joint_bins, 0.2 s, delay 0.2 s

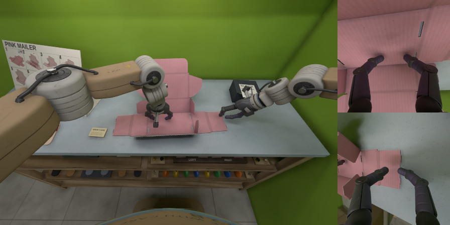R joints 99 46 -123 90 -33 11 -129, 490 -264 36, 27 42 -87, 1 -90 -44, 20, tips 0 -20 146, 0 17 146. L joints 84 -7 -94 55 -75 -19 60, 492 41 19, 28 -1 -96, 2 100 0, 45, tips 0 31 146, 0 -31 146. Torso joints 486. Base. Head 0 50. Camera 97 -2 531, 64 0 -77, 0 -100 0

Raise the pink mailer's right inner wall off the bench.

128 128 128 128 128 128 128 49 128 128 128 128 128 128 128 128 128 128 128 128 128 134 128 128 128 128 128 128 128 128 128 128 128 128
